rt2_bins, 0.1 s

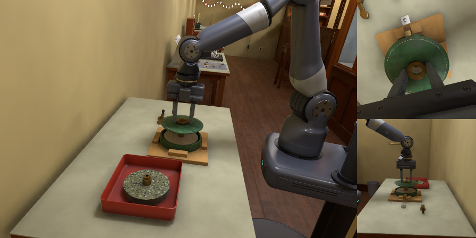R 459 161 102, 1 1 -100, -98 -19 -1, 41. Base. Camera 277 889 440, 24 -88 -41, -95 -29 8

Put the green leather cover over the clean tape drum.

0 128 128 126 128 128 128 182 128 128 128
